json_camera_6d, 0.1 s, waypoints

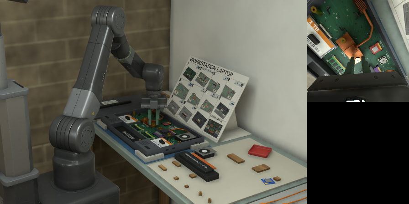R 1 87 2065, -1 94 34, 100 0 2, 20. Base. Camera 827, 1 -94 -34
{"arm": {"position": [0.001, 0.087, 2.065], "rotation": [-0.023, -0.344, 0.939, 1.000, 0.001, 0.025], "gripper": 0.020}, "base": [0.000, 0.000, 0.000]}

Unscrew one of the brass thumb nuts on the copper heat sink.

{"arm": {"position": [0.001, 0.087, 2.065], "rotation": [-0.023, -0.346, 0.938, 1.000, 0.001, 0.025], "gripper": 0.000}, "base": [0.000, 0.000, 0.000]}
